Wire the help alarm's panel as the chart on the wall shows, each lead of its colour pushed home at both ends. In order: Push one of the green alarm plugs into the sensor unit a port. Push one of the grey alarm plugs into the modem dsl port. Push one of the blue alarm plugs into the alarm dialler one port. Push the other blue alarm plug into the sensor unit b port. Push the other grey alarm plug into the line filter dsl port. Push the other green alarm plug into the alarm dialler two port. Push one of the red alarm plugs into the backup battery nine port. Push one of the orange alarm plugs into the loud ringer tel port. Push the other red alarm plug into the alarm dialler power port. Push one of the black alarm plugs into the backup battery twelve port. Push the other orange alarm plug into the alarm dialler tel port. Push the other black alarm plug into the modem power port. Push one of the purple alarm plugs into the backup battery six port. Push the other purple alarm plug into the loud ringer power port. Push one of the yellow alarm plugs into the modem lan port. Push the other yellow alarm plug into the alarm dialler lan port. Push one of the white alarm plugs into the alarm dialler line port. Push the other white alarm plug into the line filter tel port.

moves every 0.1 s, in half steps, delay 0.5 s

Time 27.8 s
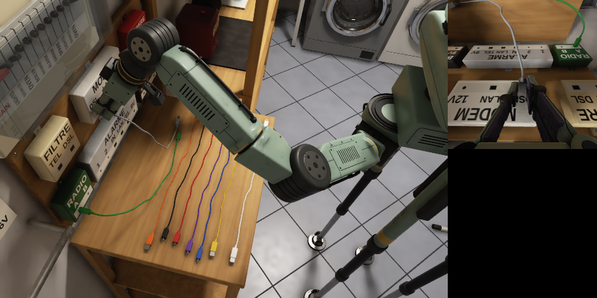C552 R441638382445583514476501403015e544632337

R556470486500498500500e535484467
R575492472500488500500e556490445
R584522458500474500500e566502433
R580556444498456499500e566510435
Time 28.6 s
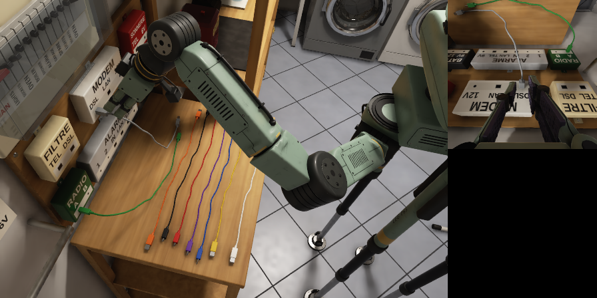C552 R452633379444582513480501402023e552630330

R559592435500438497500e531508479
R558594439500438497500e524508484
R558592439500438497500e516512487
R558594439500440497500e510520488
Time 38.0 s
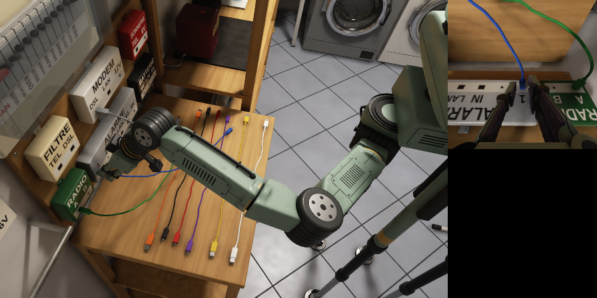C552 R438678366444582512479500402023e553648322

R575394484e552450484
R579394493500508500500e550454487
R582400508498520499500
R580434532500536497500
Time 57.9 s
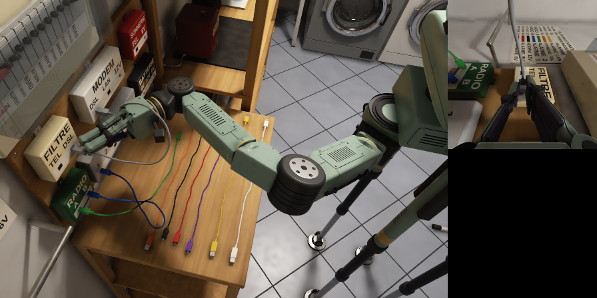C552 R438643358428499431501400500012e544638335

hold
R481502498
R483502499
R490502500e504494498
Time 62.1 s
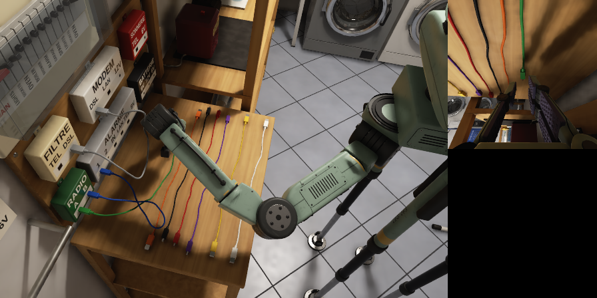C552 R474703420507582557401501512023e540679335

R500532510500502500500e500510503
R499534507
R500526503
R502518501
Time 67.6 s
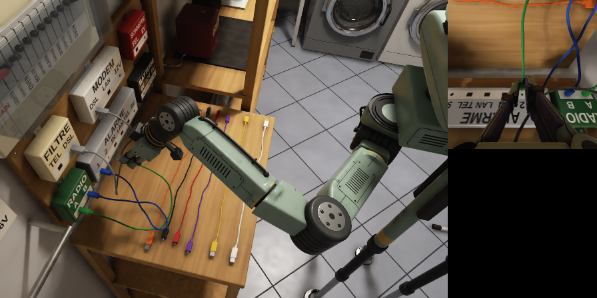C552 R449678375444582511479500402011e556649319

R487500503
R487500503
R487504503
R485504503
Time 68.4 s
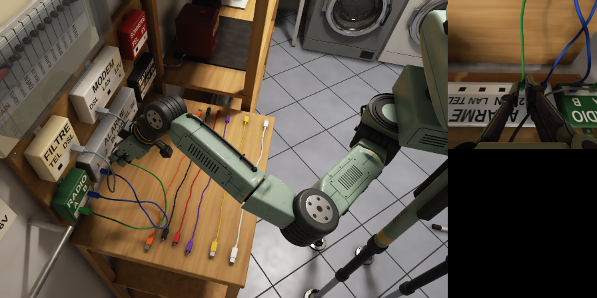C552 R442678376444582511480500402010e551650323

R482504503e494494508
hold
hold
R485506503
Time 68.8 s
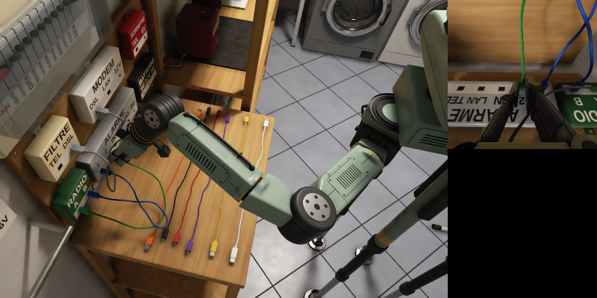C552 R441678377444582511480500402011e550650324

hold
hold
R492502501
R497500500499500504512
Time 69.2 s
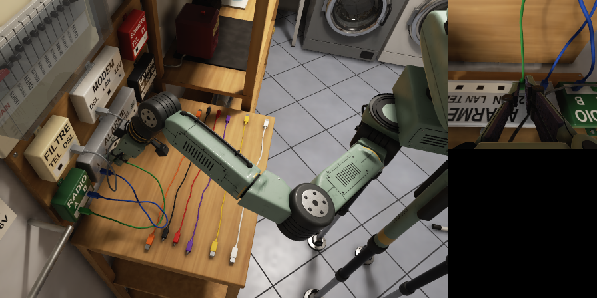C552 R440678377445583511480500402010e549649325

R498498499500500503500
hold
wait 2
R507492498
R515482497
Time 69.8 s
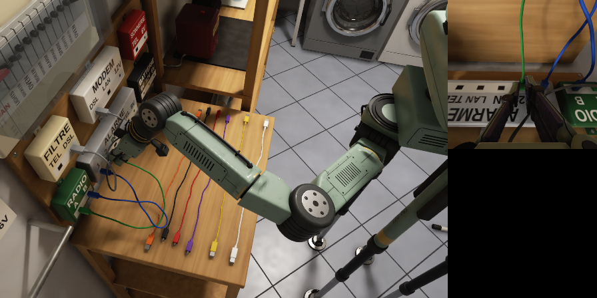C552 R440678377445583511480500402011e549649325

R531464494
R546448491
R561426486e540462476
R568410486e548450477
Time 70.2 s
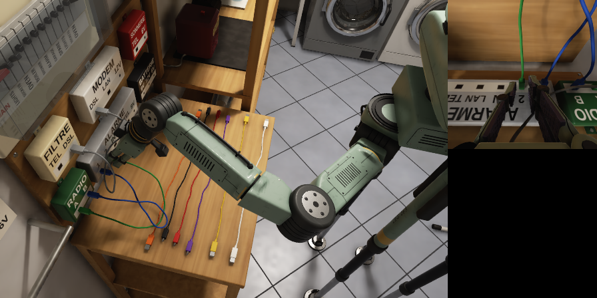C552 R440678377444582511480500402023e550649324

R574398486
R574396489
R577400498500508500500e540458489
R580412517500518500500e536466491
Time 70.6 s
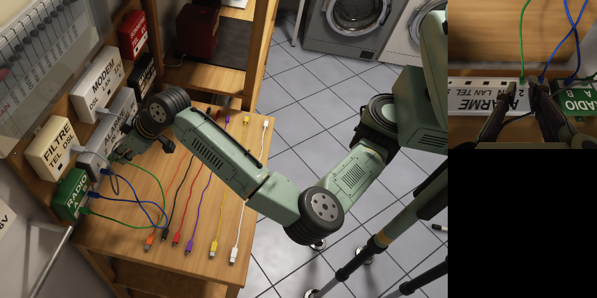C552 R446671375444582511481500402023e554646321

R577454551500536497500e519496490
R569504583500552497500e496526492
R556548598501560498500e482554490
R547572596501558498500e474566494
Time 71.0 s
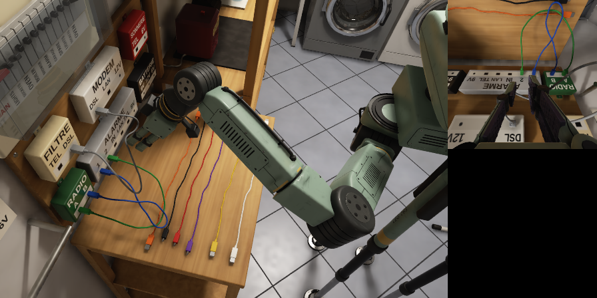C552 R461651372443582511481500402023e563637317

R544584594501556498500e470570499
R543590593500554500500
R543590590500552500500
R544592588501552498500e466570513
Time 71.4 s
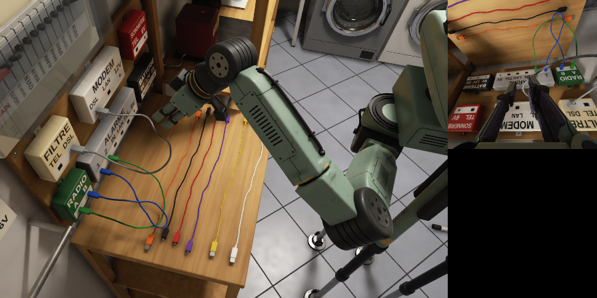C552 R477641382448582524458499409023e568635315

R545592587501552498500
R542588584500550500500
R539590587500550500500e457560537
R537588587500550500500e455554545
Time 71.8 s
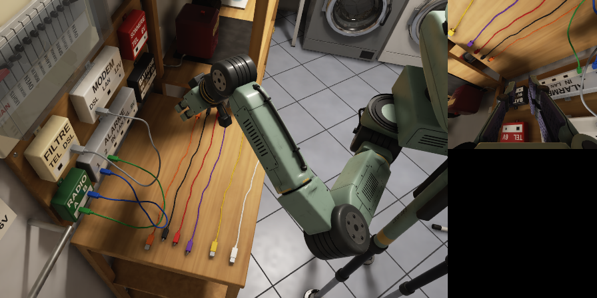C552 R486654399459582540429500429023e562649314

R531584585500550500500e454552550
R526580584500548500500e452550559
R521570575501542498500e457540555
R517552561500534500500
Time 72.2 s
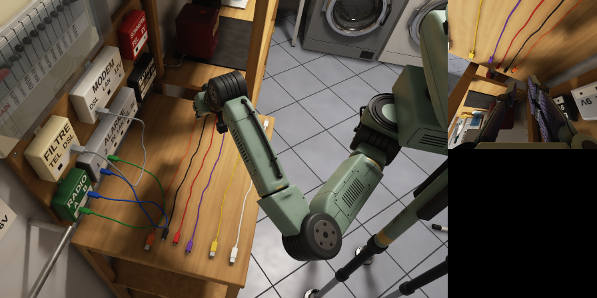C552 R496676420479582554407499464023e554664318

R511534540500524500500
R505520525500514500500
R502510510500506500500
hold
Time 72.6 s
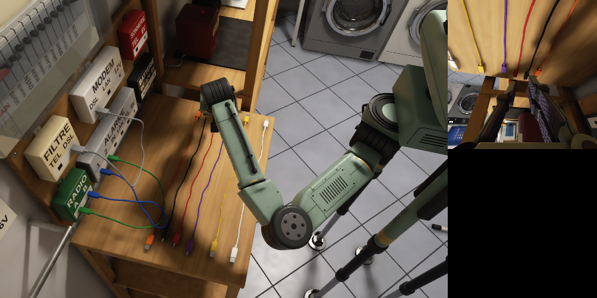C552 R503694438500582557400500501023e545675329

hold
hold
hold
hold
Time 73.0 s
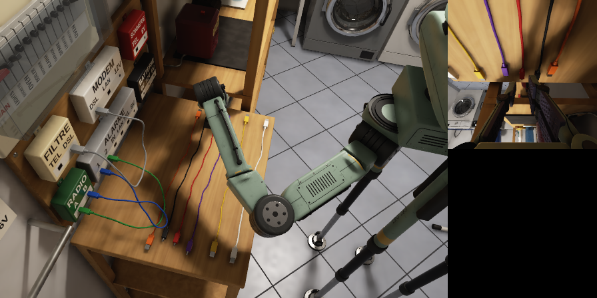C552 R505703448512582556402500520023e539679337

hold
hold
hold
R501512506
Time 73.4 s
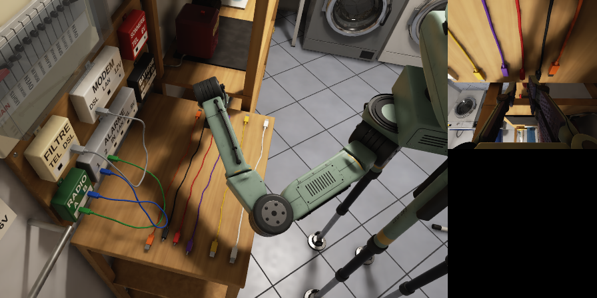C552 R506703448512582556402500521023e539680338

R501524508
R502532510500502500500
R502534507
R502528504
R499518502e504504495
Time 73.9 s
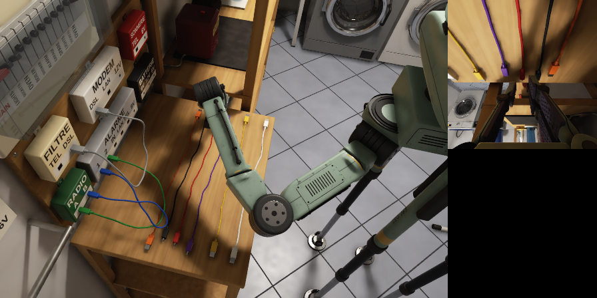C552 R506703448512582556402500521023e539680338

hold
R500502500500500500477
hold
hold
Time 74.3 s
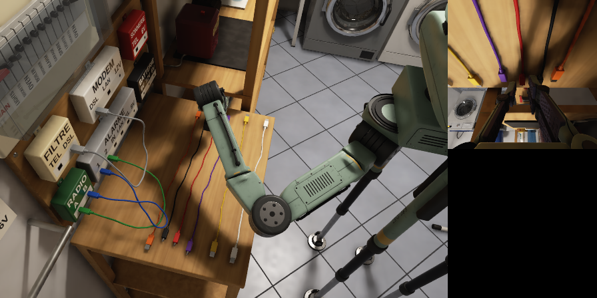C552 R506709450513582556402500522023e539683339

hold
hold
hold
hold
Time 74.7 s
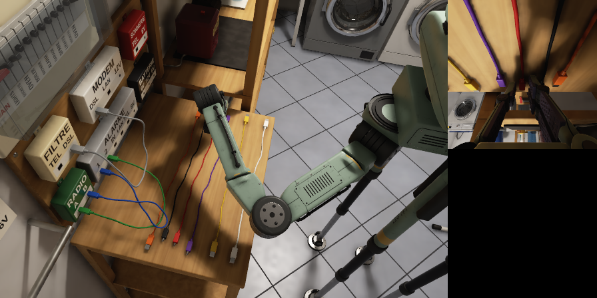C552 R506711450512582556402500522022e539684338

hold
R500498500
R500490497
R502476494500498500500
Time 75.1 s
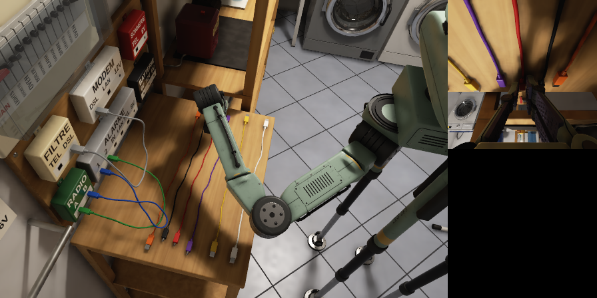C552 R506712450513582556402500522012e539684338

R510456485500490500500
R521440478500480500500
R529436472500460500500e528460453
R527442468500444500500e537450443
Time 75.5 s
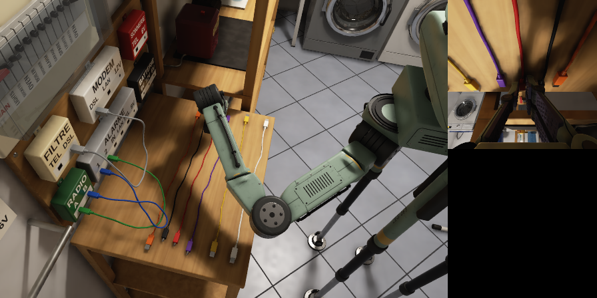C552 R506711450513582556402500522012e539684338

R518446468501434498500
R507450470501432498500
R499450473501432498500
R495452472501430498500e512424492
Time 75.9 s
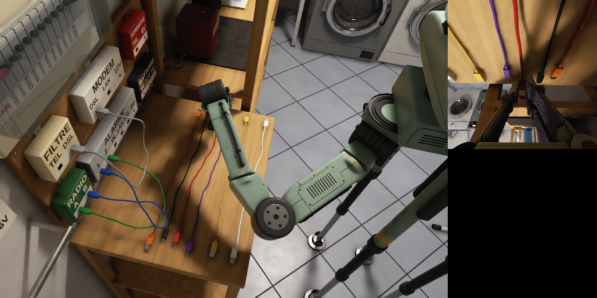C552 R508703448508582557401500514012e541680335

R487456471498430499500e504418501
R479462475498430499500e495422512
R460468480500430500500e486424530
R435474485500432500500e476432542
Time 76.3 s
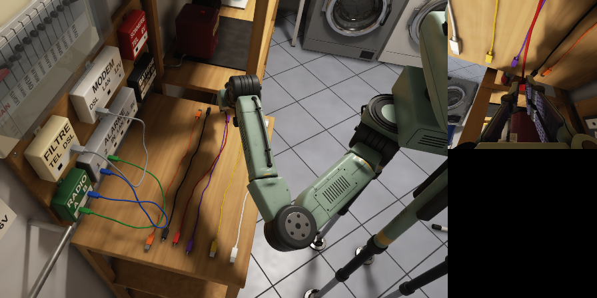C552 R512691441482582555405500469012e548669325

R403484495500442500500e464450556
R378494506500454500500e458468564
R369498514502468501500e458486564
R374500518502480501500e460498561
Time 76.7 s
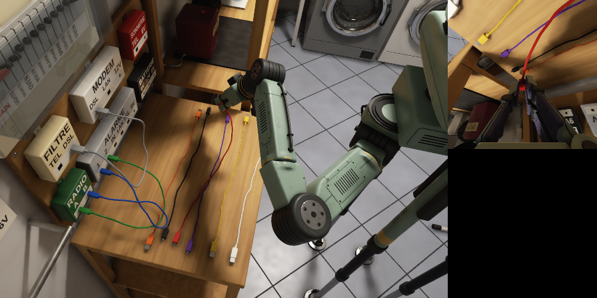C552 R509682435458582539432500426012e549653325

R394502519500490503500e467504553
R415502518500494503500e473504545
R440500513
R464500506
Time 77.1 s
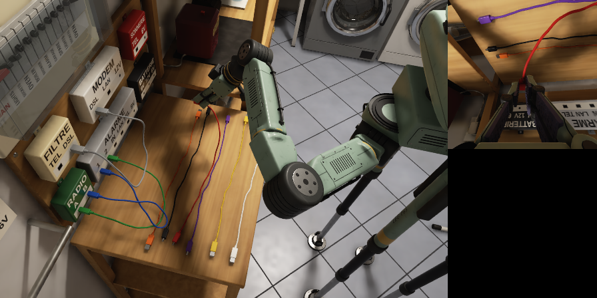C552 R491678434446582518468500405012e542642335

R485502503
hold
hold
R500500500
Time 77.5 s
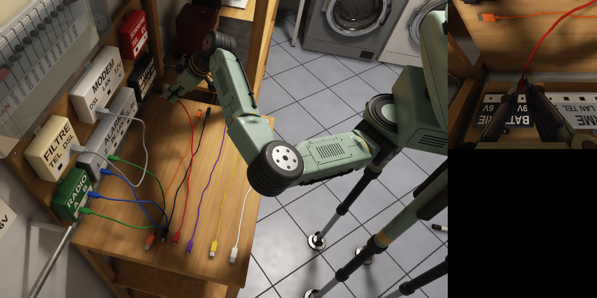C552 R468678438444582512479500402012e535642347

hold
hold
hold
R492500501
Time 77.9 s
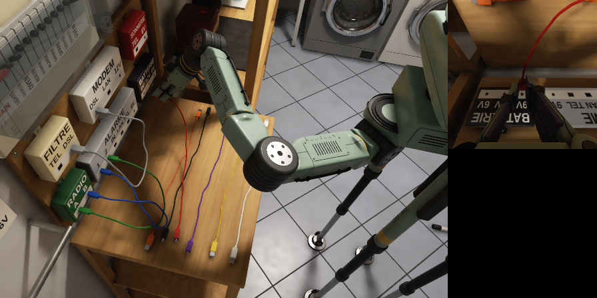C552 R463678439444582512479500402012e533643349

R483500504
R481502505
R481500505
R482500503
R485500503
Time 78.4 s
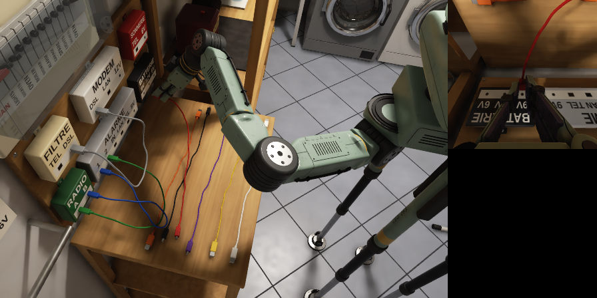C552 R463678439444582512479500402012e533643349

R487500503
R489500501
R490502502
R490504502
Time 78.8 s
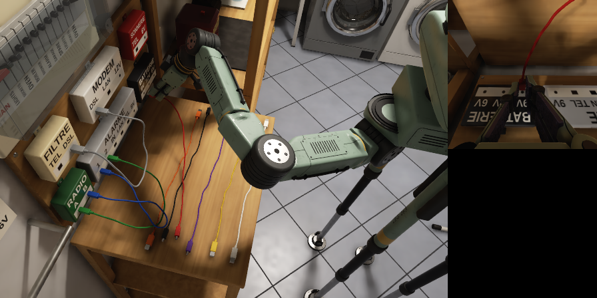C552 R459678439444582512479500402012e532643351

R487504503
R485506503
R485506503
R483506504e499496504
